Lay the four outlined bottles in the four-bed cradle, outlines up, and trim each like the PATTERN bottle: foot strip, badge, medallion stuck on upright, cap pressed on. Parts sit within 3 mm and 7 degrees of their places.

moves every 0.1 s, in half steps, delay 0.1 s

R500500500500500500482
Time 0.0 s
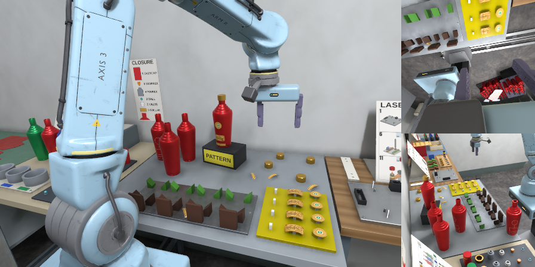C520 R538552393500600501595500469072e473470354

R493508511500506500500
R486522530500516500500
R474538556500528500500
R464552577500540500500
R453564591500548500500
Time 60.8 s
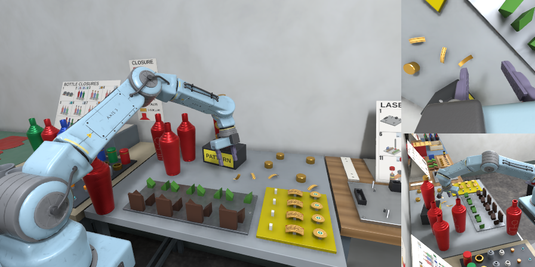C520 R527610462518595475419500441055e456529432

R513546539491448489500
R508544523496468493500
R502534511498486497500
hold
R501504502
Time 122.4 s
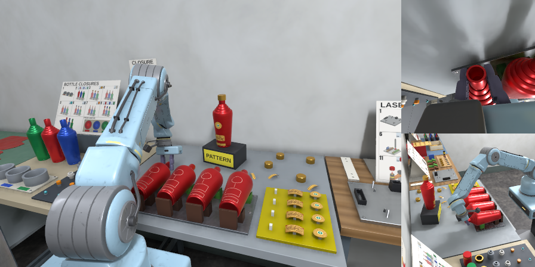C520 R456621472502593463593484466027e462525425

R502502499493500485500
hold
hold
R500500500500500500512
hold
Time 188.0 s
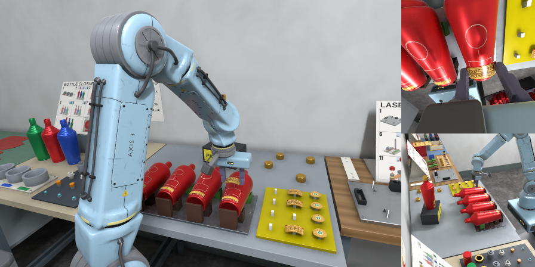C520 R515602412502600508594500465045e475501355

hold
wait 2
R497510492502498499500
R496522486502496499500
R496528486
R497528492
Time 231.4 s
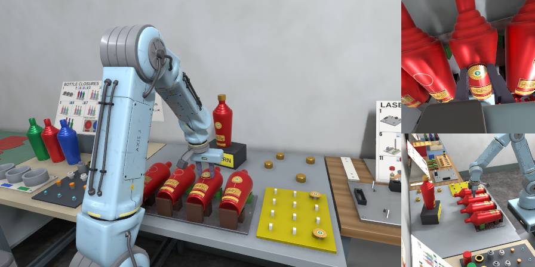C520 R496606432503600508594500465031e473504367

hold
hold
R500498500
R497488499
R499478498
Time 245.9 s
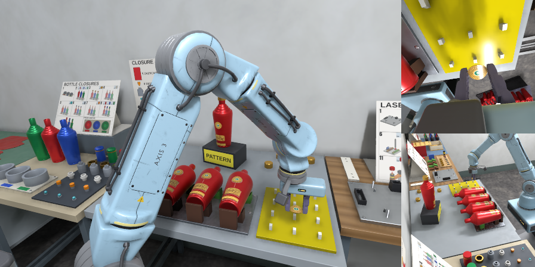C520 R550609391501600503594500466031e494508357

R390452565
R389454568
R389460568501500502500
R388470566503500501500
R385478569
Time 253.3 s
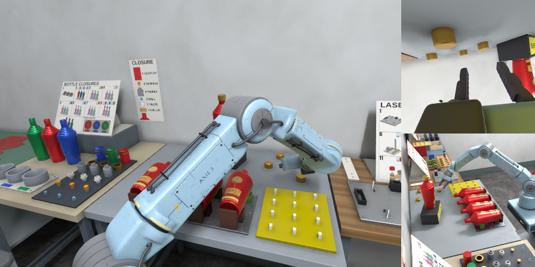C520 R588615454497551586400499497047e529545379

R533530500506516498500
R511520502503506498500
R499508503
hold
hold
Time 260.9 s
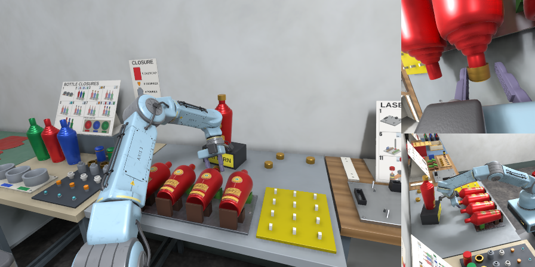C520 R513616454513584447412535533044e458547421

R497470502
R495452508
R517434515504498500500
R547428522511494498500
R577448532524488497500
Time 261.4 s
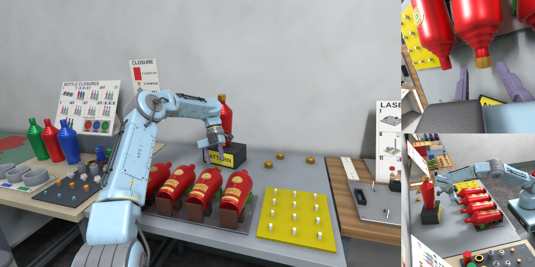C520 R516604456514585449412534532047e459544419

R593476543537480495500
R613494551550472497500
R626500560560468497500e582480469
R630504562563468498500
R623506564565466501500
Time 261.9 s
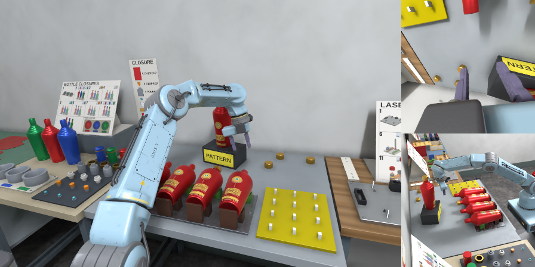C520 R545599470523597493406524524047e476540414

R609516559567464505500
R590524549566464508500
R562534539565466509500
R539542527559470510500
R521546522555472512500
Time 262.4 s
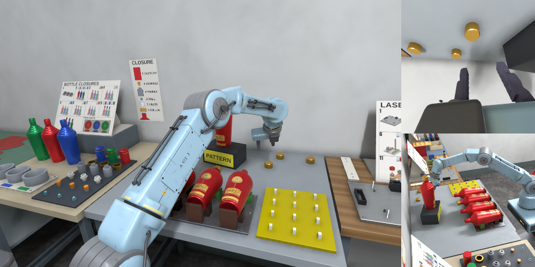C520 R569605483510584553401510503047e504542402

R513552517555472515500
R508550512550474516500
R504548507536480512500
R502542503521488508500
R499526503512496504500
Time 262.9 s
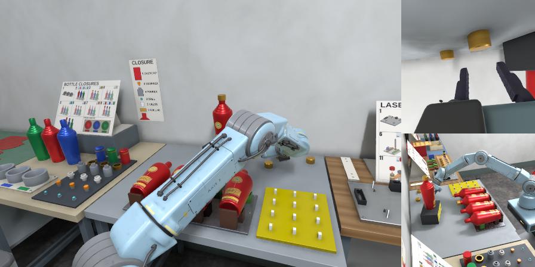C520 R572619486486555582401500483047e531557387

R500510500
hold
hold
hold
R498504501
R496516500
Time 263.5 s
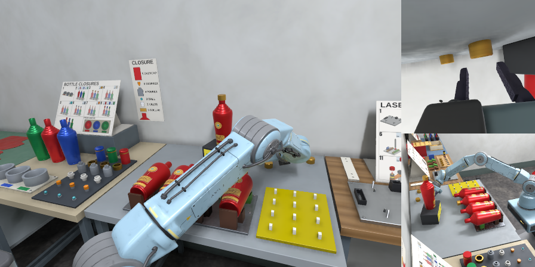C520 R572620486486553584401500483047e532558386

R494528499500498500500
R496532498
R497528499
R494520499
R492514498500500500460
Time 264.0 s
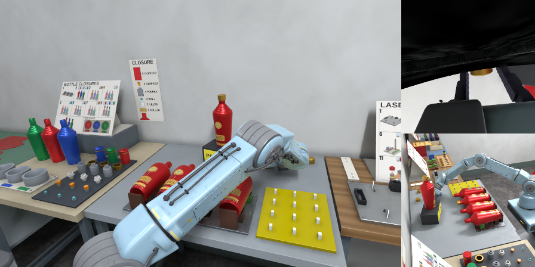C520 R571627486485553584402500483047e533562387

R494506499500500500460
R497500499500500500460
R498500501500500500466
hold
R500500500
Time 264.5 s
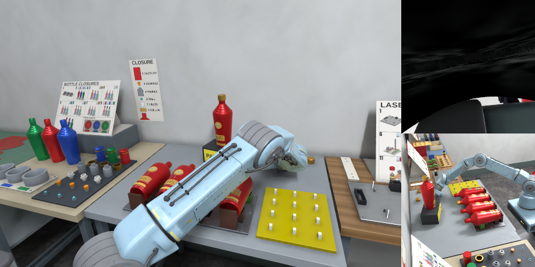C520 R570628486485553584402500483034e534562386

R499496498
R499476498498500501500
R493452493494502502500
R475432471481504500500
R451426448465504501500
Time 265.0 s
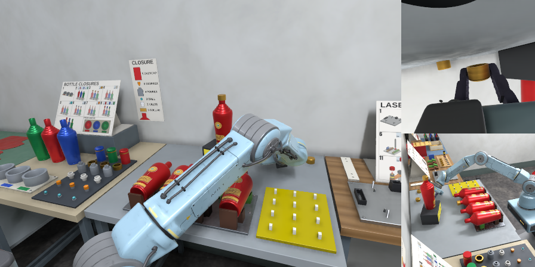C520 R567619483486558580401499484034e528551386

R424430437453506504500
R405438437445508507500
R387456449440510507500e379416522
R374480466442510509500
R367494480444508509500
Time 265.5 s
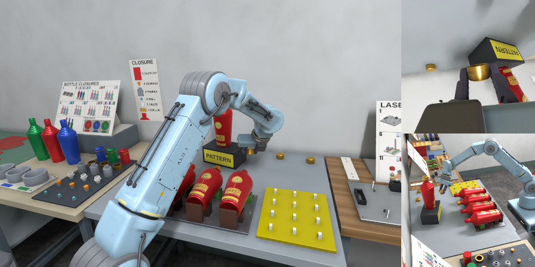C520 R544605470487586550401489493034e504528388

R364500487445508511500
R360504489446508513500
R359504490448508514500
R360502492449508516500
R361502498448508519500
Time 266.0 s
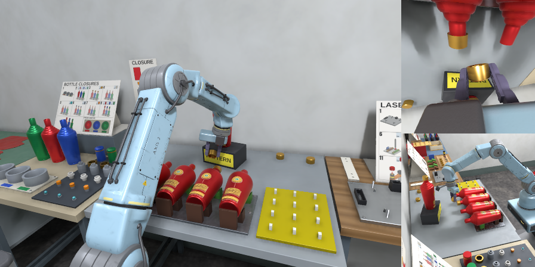C520 R506605466477597505403477509034e480524398

R362502514447508522500
R371502532450508522500
R391504548456508521500
R416506554464506518500
R448518540475504513500
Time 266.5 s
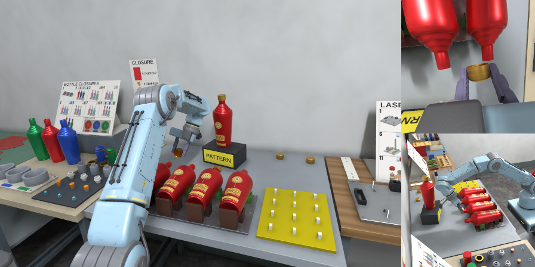C520 R471606475458583464410467529034e469543417

R473526522488504508500
R489520509495502503500
hold
hold
hold
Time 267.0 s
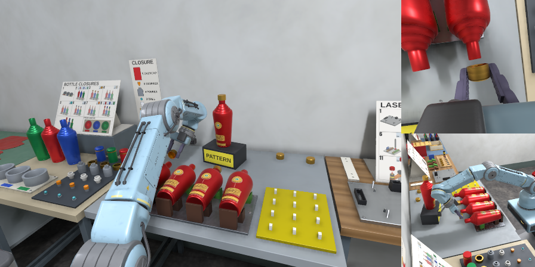C520 R468609477455580460412466532034e470550421

R495520503
R489538505502500499500e499510506
R486544504
R487536499503500501500
R489524490503500501500
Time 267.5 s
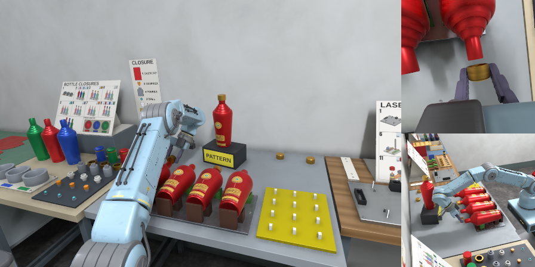C520 R465618478455580460412466532034e469552423

R491508482
R491500475
R490500473
R489498471
R491500475
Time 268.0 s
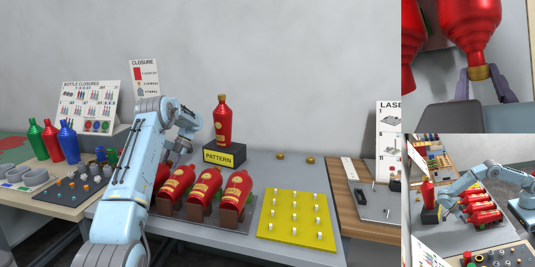C520 R463619472455580461412466532034e466547420

R493500481
hold
R495502492
R496502498
R500502504
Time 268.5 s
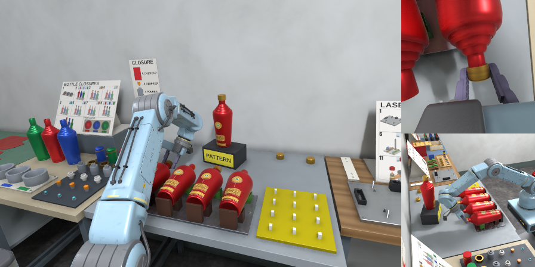C520 R462619472455581462412466533034e466544419

R503500508
R503500508
hold
hold
hold
R498498494
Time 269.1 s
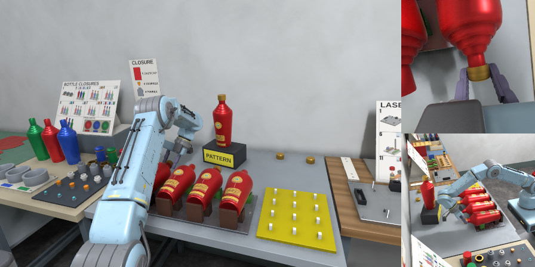C520 R463619473455580461412466532034e466546420

R496498490
hold
R498500497500498500510
hold
R499500498
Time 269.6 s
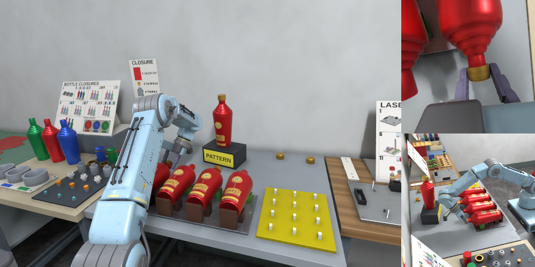C520 R462619471455581462412466532044e466545419

hold
hold
R503498498
R508492497
R516476495
R523462492503500498503
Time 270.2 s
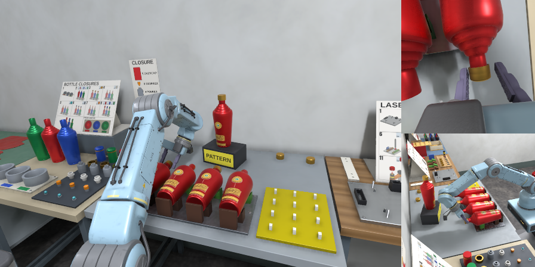C520 R463617471455581461412466532044e466544419

R548452479514502491500
R575448469523506488500
R597450467533508484500
R612456474537508479500
R621468489538508478500
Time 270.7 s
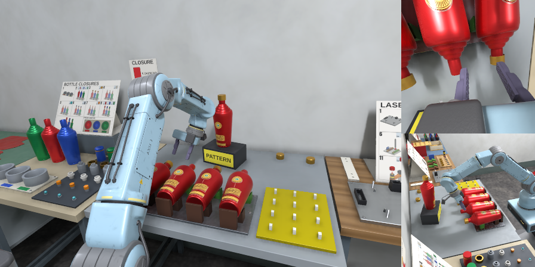C520 R482605465463591481409469529047e469530407

R629482508538508478500e540476463
R631494523538508478500
R631496531538506478500
R630500533538506478500
R630500533537508479500
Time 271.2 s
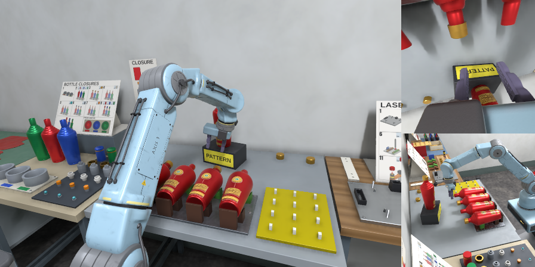C520 R522601470484597521406479526047e482525398

R631500535537508479500
R631500535538506478500
R631500535538506478500
R631500538541508479500
R626508545541508479500
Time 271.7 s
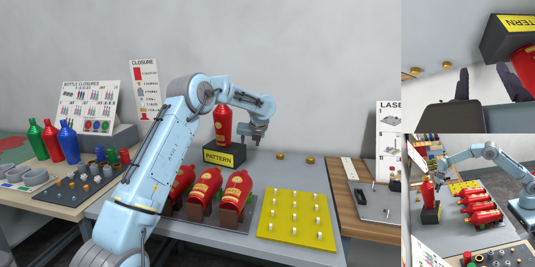C520 R558600479506584554405489528047e499533397

R620520551540508477500
R606538566542506476500
R590552575542506476500
R574560576538506478500
R557560568531506482500
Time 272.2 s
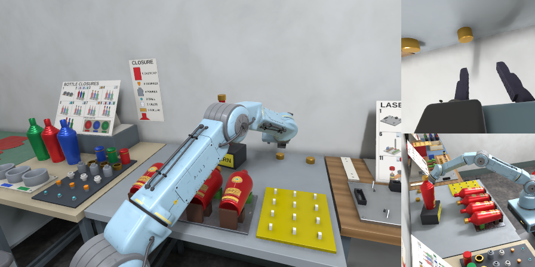C520 R584609494524560577405497532047e516550398

R536552546521504489500
R517544523513502494500
R505526508
hold
hold
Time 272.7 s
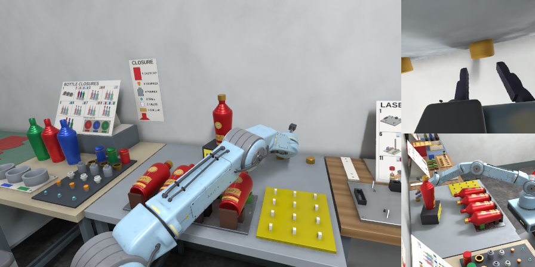C520 R591620502530547583406500534047e526570400

hold
hold
hold
R496514500
R492528498e517512487
R494534499
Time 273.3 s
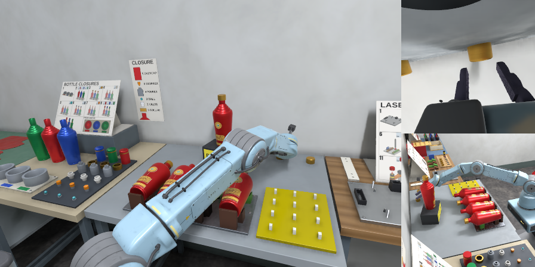C520 R590623502530547583406500534047e528571398

R497528499
R492520503
R492512503500500500460
R494506502500500500460
R498504501500500500460
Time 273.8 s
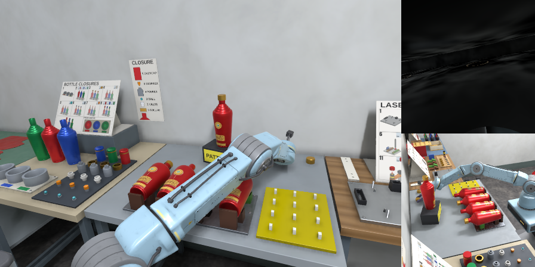C520 R588628503530547583406500534041e530574397

R500500500500500500465
hold
hold
R500496500
R498476497498500501500
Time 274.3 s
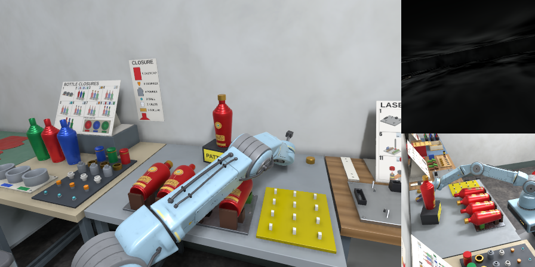C520 R588628503530547583406500534033e530574397

R495456492494500502500
R481456474483500506500
R469468456469500510500e446418515
R465472442461500513500e443422510
R458474427452502518500e434426516
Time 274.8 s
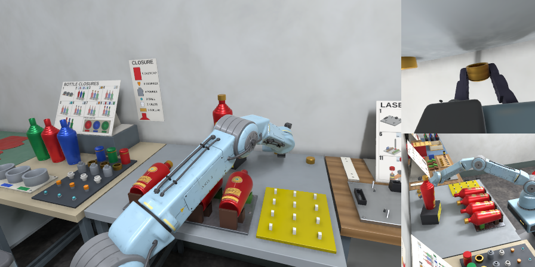C520 R582618494526564572406500533033e519556400

R452474417445502521500e429436519
R449470412440502521500e436452519
R446470408437502521500e448466514
R443470406436502522500
R439470408435502525500
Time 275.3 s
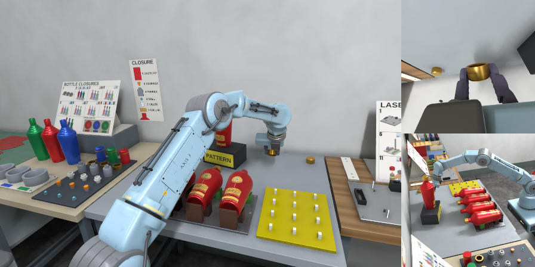C520 R568610470510595528406500534033e503543403

R436472418437502524500
R427474430437500524500e489506512
R421480446437500524500e499516513
R419486466442502520500e491530527
R419494485450500518500
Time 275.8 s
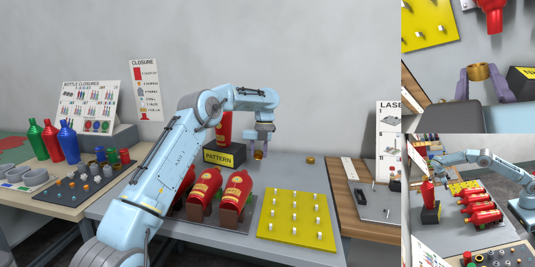C520 R548603453490596473406500535033e499544407

R437510495465500513500
R466524498481500507500
R486522500492500505500
hold
hold
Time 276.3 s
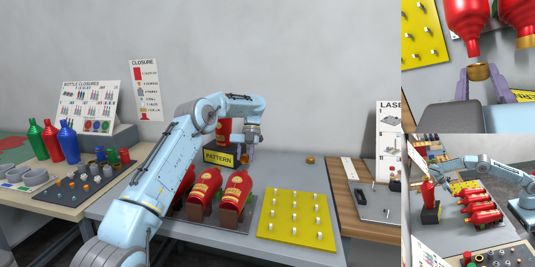C520 R539606452484588456406500534033e496549412

R500500500
R500504500
R501522497
R501542497
R501550497502500499500
R502546496
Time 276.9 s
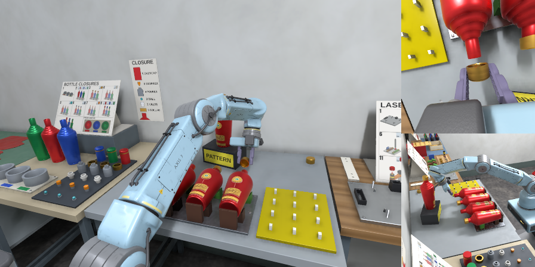C520 R539613452484588456406500534033e496551413

R498528489
R494512483
R491502475
R491500470
R488500470
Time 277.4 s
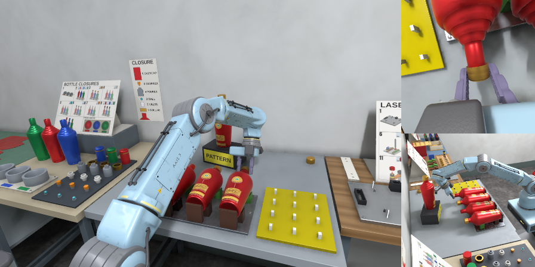C520 R538618448484589457406500534033e495548412

R489500471
R492502479
R494502483
R495502489
R498502497
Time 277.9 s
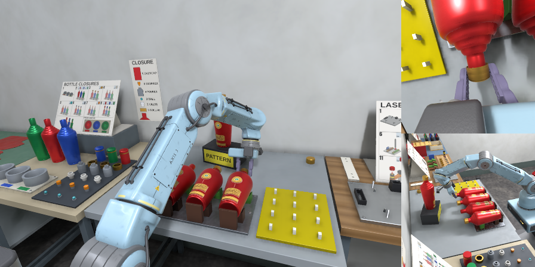C520 R537618445485590459406500535033e492543410

R501502502
R503500508
R503500508
hold
hold
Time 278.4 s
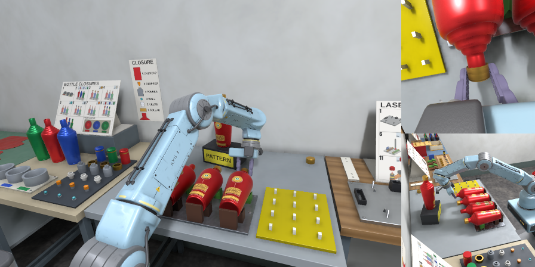C520 R538618446484589458406500535033e493546411

R498500494
R495500489
R495500489
R497500495498500501511
hold
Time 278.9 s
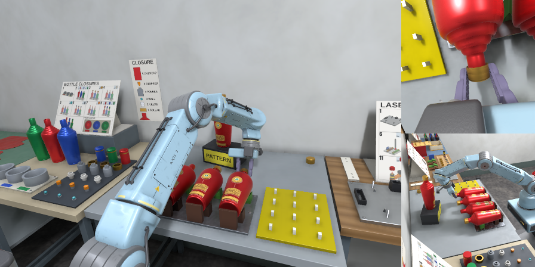C520 R537618445485589458406500535033e493544410

R498502497
hold
R500500500
R502496499
R506490498500500500503
